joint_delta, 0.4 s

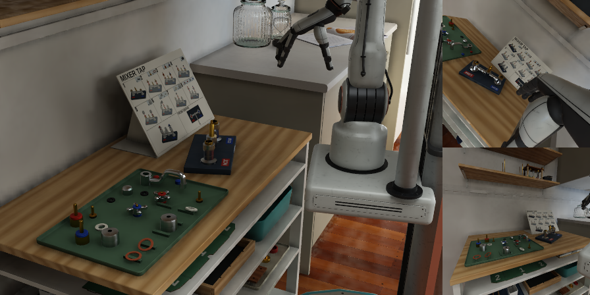R joints 83 3 110 17 80 -121, 250 -426 295, 0 0 -100, 100 0 0, 136, tips 21 -16 175, 30 148 177, 6 149 178, -18 150 173, -40 147 146. Torso joints 498. Base. Camera 106 1601 857, 19 -90 -40, -98 -21 1

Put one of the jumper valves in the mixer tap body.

R500499501500500500500t500500500 T457 B500500500
